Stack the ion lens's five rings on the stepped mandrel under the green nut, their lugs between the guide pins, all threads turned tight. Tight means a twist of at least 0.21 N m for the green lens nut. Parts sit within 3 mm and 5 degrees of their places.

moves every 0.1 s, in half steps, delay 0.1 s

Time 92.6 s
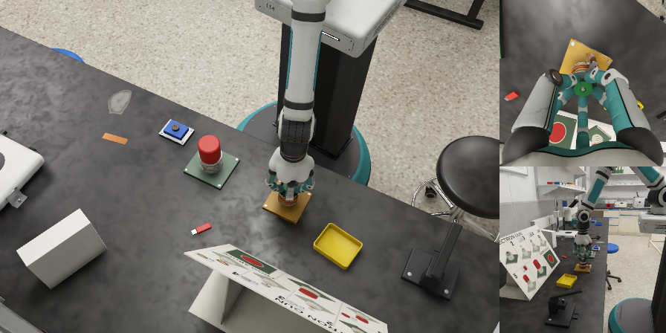C557 R522766411500600501546501411026t500480647i520492647m513517646r488517646l480493646e528616464

R500498500500602500500t500511494m494489493r509489493
R500498500499602498500
R500498500498602501500
R500498500498602501500
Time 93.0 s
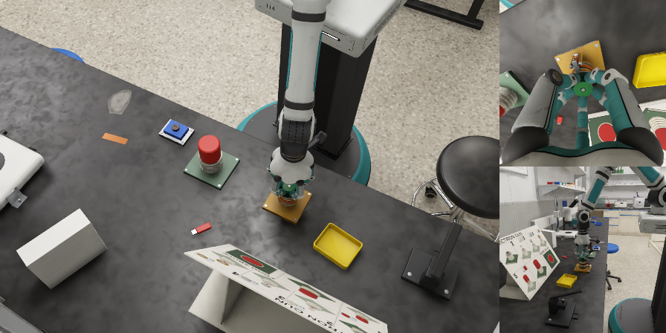C557 R522766411500600501471501404026t500480647i519492647m513518646r487517646l480493646e528616464

R502498499500600500500
R499496498500602500500m494488494
R499498498498602501500
R499498498498602501500
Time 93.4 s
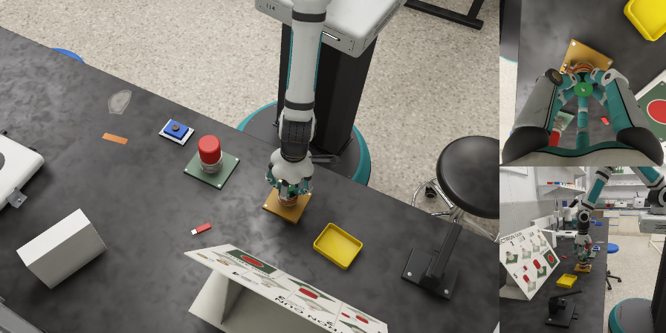C557 R522766411500600501412500452026t500480647i519492647m513518646r488518646l481494646e528617464

R499496498498602501500
R498498501498602501500
R498498501498602501500
R498496501500602500500
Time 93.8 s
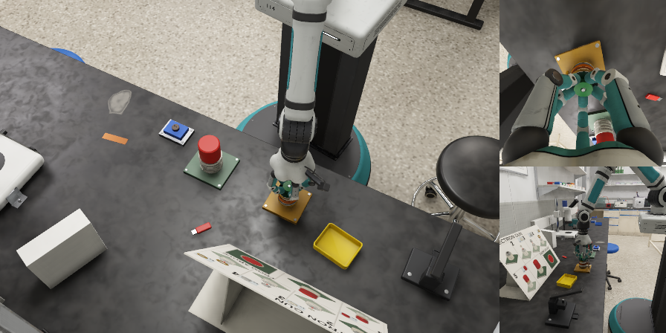C557 R522766411500600501404500528026t500480646i519492647m513518646r488518646l481494646e528617464

R498498501500602500500i487509492l512503494
R498498501498602501500
R498498501498602501500
R499498503500592500500
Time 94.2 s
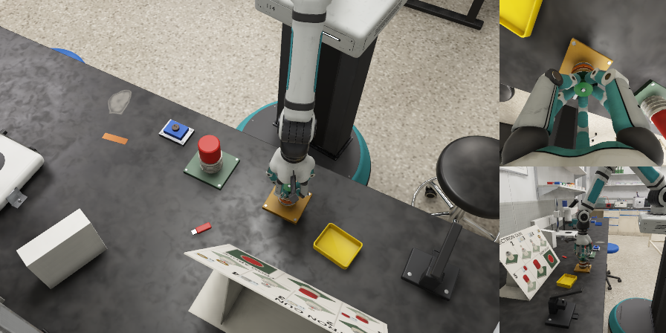C557 R522766410500600500451500587026t500480646i520492647m513518646r488518647l481494646e528617464

R499498503500554500500
hold
R499496503498502501500
hold
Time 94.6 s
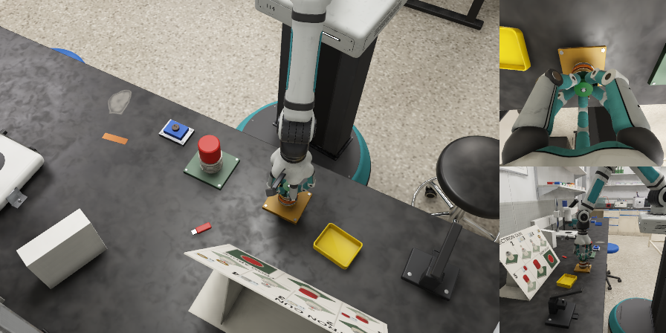C557 R522766410500600500492500600026t500480646i520493647m513518646r488518647l481494646e528617464

Rm495487494r509488493
Rt500507497i490506495m496491496r507492495l508502496
R499498503500498500500t500502499i497502499m499497499r502497499l502501499
R499498503500496500500t500499500i501500500m500501500r500501500l499500500
R499498503500492500500
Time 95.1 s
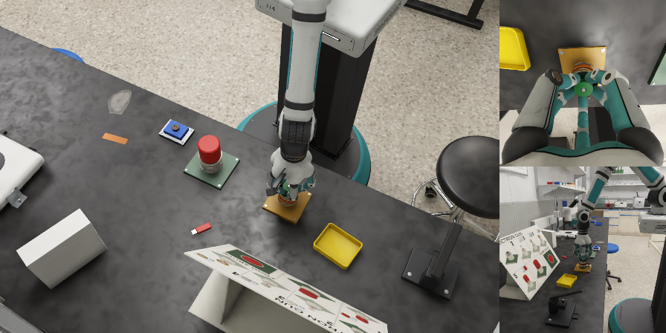C557 R522766410500600500492500600028t500480647i520492647m514519647r487518647l480494646e528616464

R499498503500478500500t500499500m501500500r500501500
R499498503500444500500i501500500m501500500l499500500
R499498503500412500500t500497499i503499499m503502499r498502499l497499499
R501498502500398500500t500494499i505499499m503504499r497504499l495499499
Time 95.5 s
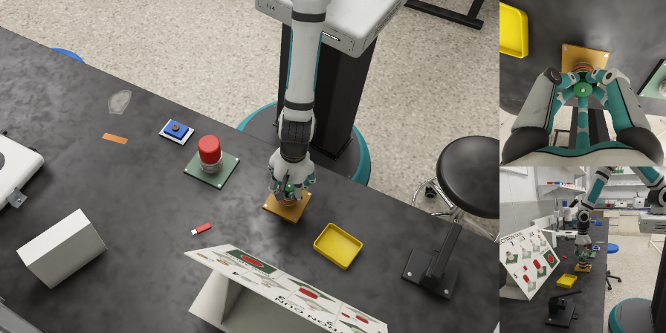C557 R522766410500600500462500592031t500478647i522492647m514520647r486520647l478493646e528617464

R501498502499396498500i504499500m502503500r497504499l495499500
R499498504499396498500r498502501l497499501
R499498504500398500500r500500501
R501498502500398500500i501500500r500499500
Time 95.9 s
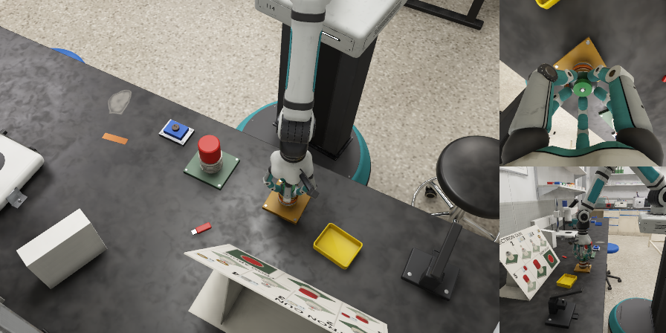C557 R522766410500600500407500538041t500472646i526491647m517523646r483523647l473491646e528616464

R501498502500396500500t500500501
R499498503500396500500
R499498503500396500500
R499498503499396498500
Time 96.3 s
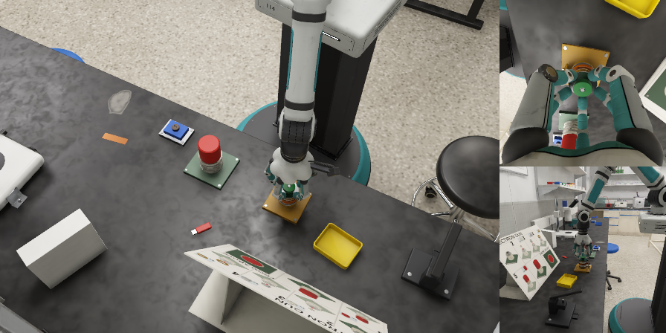C557 R522766410500600500408500461040t500472647i526491646m517523646r484522646l473491647e528617464

R501498502499396498500
R501496502500396500500
R501496502500396500500
R499498503500398500500
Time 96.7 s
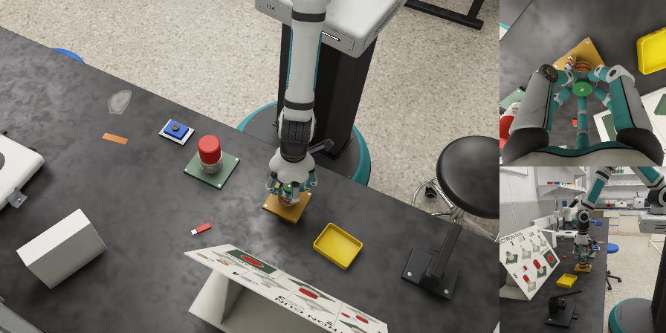C557 R522766410500600500464500407040t500472647i526491646m517523646r484522646l473491647e528616464

R499498503500398500500
R499498503500396500500
R501498502500396500500
R501498502500396500500
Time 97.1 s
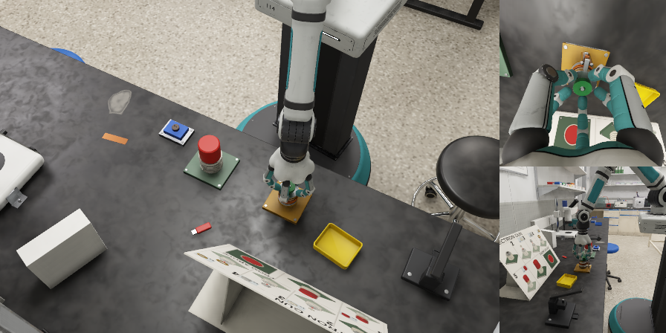C557 R522766410500600500541500409040t500472647i526491646m517523646r484522646l473491647e528616464

R499498503500396500500
R499498504499396498500
R499498504499396498500
R501498502498396501500
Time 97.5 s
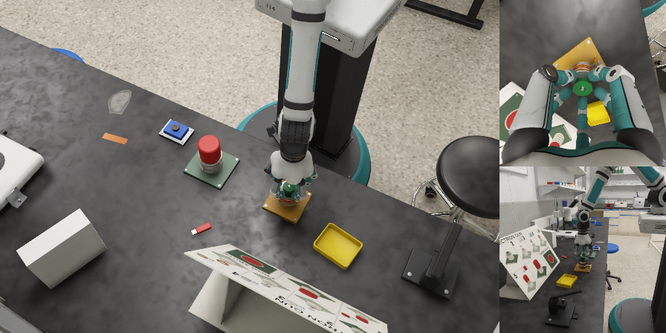C557 R522766410500600500594500465040t500472647i526491647m517523646r484522646l473491647e528616464

R501498502498396501500
R501498502500398500500
R499498503500398500500
R499498503500428500500
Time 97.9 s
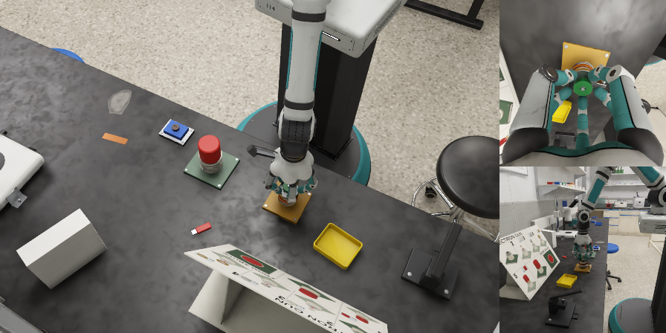C557 R522766410500600500591500542040t500472647i526491647m517523646r484522646l473491647e528616464

R499498503500470500500
hold
hold
R501498502500504500500t500503500i498501500m499498500r501499500l502501500
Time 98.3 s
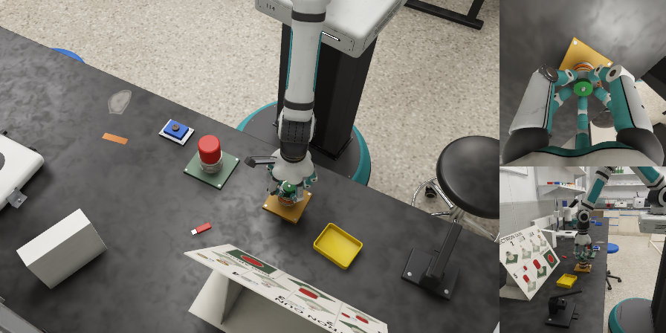C557 R522766410500600500579500562040t500472647i526491646m517523646r484522646l473491647e528616464

Rt500506499i496502500m497496500r503497500l505502500
R499498503498508501500i496502500
R499498504498518501500t500505500i495502500m497496500r503496500l505502500
R499498504500550500500t500504500i495501500m497496500r503496500l505501500
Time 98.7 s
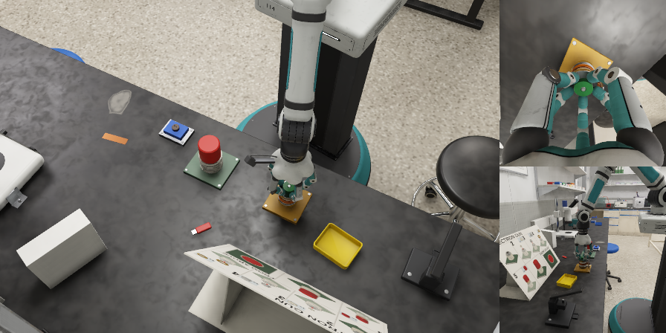C557 R522766410500600500582500557032t500477646i523493647m514520647r486520646l477493647e528616464

R501498502500584500500t500499500i498501500m497496500r503496500l505501500
R501498502500600500500t500504498i495502498m497497498r502496498l504501498
R501498502500602500500t500513493i483506490m490487491r509486491l516505491
R499498503500602500500t500522488i472509482m483479483r515478483l526509482
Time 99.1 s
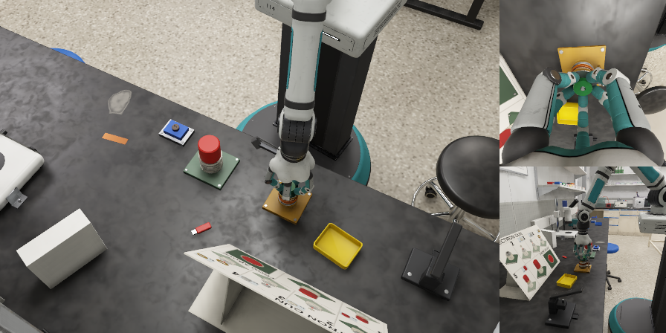C557 R522766410500600500600500498028t500478647i522493647m513517647r488518647l480493647e528616464

R499498503500604500500t500524486i469510478m481476479r517475479l530510478
R501496502500604500500
R501496502498602501500m482476480
R501496502498602501500r517476480
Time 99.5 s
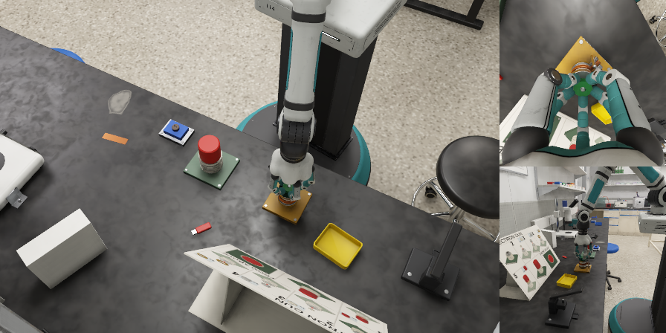C557 R522766410500600501569501428025t500479646i520494646m512516646r489517645l481494646e528617464

R501496502500602500500
R501496502499602498500
R501496502498602501500
R501496502500604500500
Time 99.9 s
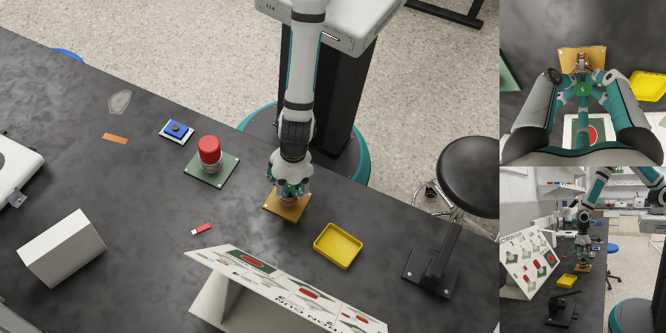C557 R522766411500600500499500400025t500480646i520494646m512516646r489517646l481494646e528617464

R501496502500604500500i470508479r515475480
R501496502498602501500
R501496502498602501500
R501496502500604500500
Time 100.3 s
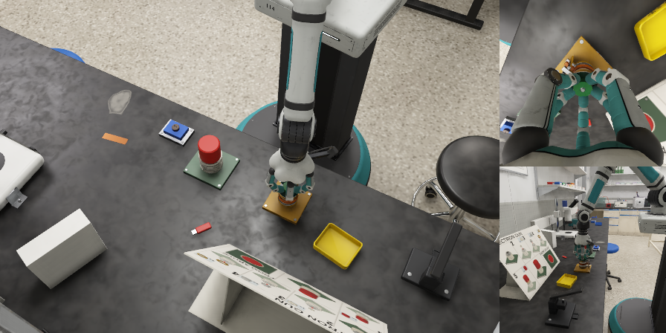C557 R522766411500600500429500430025t500480646i520494646m513516646r489517646l481494646e528617464

R500496500500604500500
R500496500498600501500r515474480l529507480
R500496500498592501500i472511480m479478480l530504480
R501496502500582500500i475515481m476482481r511471480l532498480
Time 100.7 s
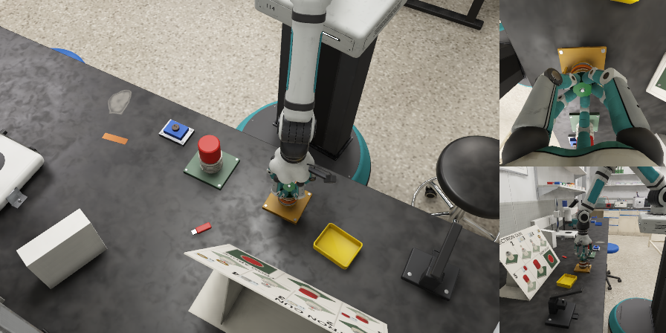C557 R522766410500600500400500498025t500480646i516488645m517512645r492519645l479501645e528617464

R501496502500570500500i477518482m474484481r508470480l533494480
R501496502498560501500i477519482m473484481r508469480l533492480
R501496502498548501500
R501496502500534500500i477520481m472485481r507469480l534491479
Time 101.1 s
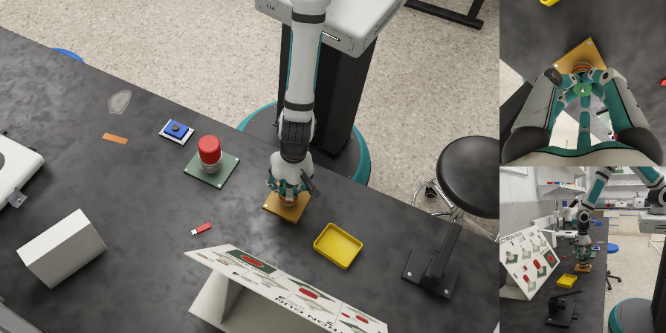C557 R522766410500600500411500546025t500480646i516489645m516512645r492519645l480500645e528617464

R501496502500518500500i477521481r507468480l534490479
Ri478522481m471486481r507468480l534490479
hold
Rl535491478
